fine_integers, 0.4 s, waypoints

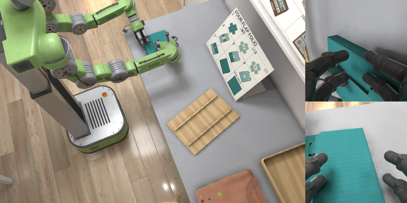R 635 -11 61, 16 75 -64, 98 -20 0, 78, tips 18 -47 147, 18 47 147, -18 48 146, -18 -55 146. L 514 35 53, 9 -72 -69, -5 69 -72, 20, tips 18 18 146, 18 -18 147, -18 -18 146, -18 18 147. Base. Camera 263 -984 1538, 9 40 -91, 93 -37 -7
63518,-1061,6092,-18908,-15454,-8911,7824,1810,-4691,14658,1842,4733,14702,-1842,4772,14638,-1842,-5508,14585,51388,3523,5297,-1209,28294,-12102,1995,1842,1805,14634,1842,-1790,14657,-1842,-1822,14641,-1842,1772,14706,0,0,0

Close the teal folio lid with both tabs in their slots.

64472,-982,5225,-19306,-14441,-7523,7867,1812,-4711,14657,1842,4769,14701,-1842,4789,14640,-1842,-4471,14713,51083,3494,4329,-1352,28424,-12363,2007,1842,1813,14634,1842,-1781,14594,-1842,-1831,14636,-1842,3882,15002,-6,10,1
